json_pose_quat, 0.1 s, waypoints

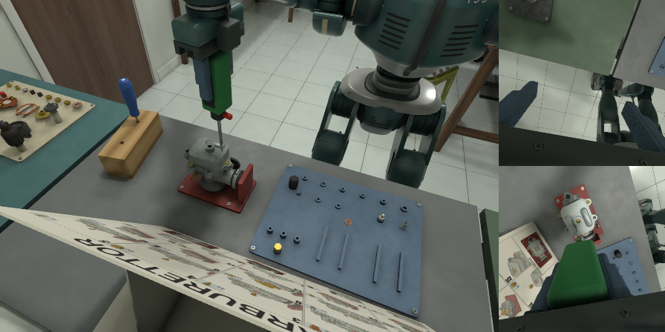R 467 -333 286, 0 0 -100, -98 22 0, 42. L 331 366 307, 0 0 -100, 0 -100 0, 110. Base. Camera 861 -113 563, -63 -25 -73, -37 93 0
{"right": {"position": [0.467, -0.333, 0.286], "rotation": [0.003, -0.625, 0.781, 0.001], "gripper": 0.042}, "left": {"position": [0.331, 0.366, 0.307], "rotation": [0.000, 1.000, 0.001, 0.000], "gripper": 0.110}, "base": [0.000, 0.000, 0.000]}

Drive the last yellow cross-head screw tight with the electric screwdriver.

{"right": {"position": [0.471, -0.345, 0.296], "rotation": [0.003, -0.621, 0.784, -0.001], "gripper": 0.032}, "left": {"position": [0.332, 0.366, 0.308]}}
